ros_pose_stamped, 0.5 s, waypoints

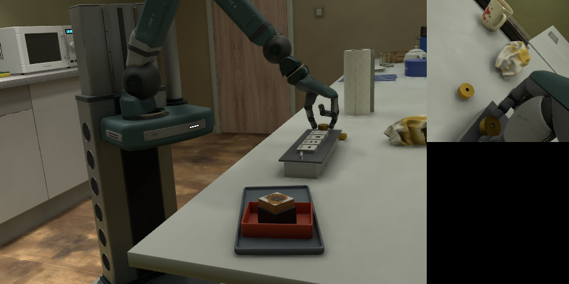R 450 331 59, 0 0 -100, 78 62 0, 16, tips 15 25 124, 15 69 126, 7 45 69. Base. Camera 1216 -565 318, -80 55 -24, 58 81 -8
pose: {position: {x: 0.4499, y: 0.3313, z: 0.0591}, orientation: {x: -0.434, y: -0.901, z: 0.000, w: 0.000}}
gripper: {position: 0.0164}
thumb: {thumb_x: 0.0152, thumb_y: 0.0255, thumb_z: 0.1243}
index: {index_x: 0.0151, index_y: 0.0691, index_z: 0.1260}
middle: {middle_x: 0.0067, middle_y: 0.0447, middle_z: 0.0693}
base: {forward: 0.0000, left: 0.0000, turn_left: 0.000}

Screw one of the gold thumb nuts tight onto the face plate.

pose: {position: {x: 0.4504, y: 0.3306, z: 0.0592}, orientation: {x: -0.435, y: -0.900, z: 0.000, w: -0.001}}
gripper: {position: 0.0043}
thumb: {thumb_x: -0.0003, thumb_y: 0.0349, thumb_z: 0.1236}
index: {index_x: 0.0305, index_y: 0.0598, index_z: 0.1247}
middle: {middle_x: 0.0067, middle_y: 0.0447, middle_z: 0.0686}
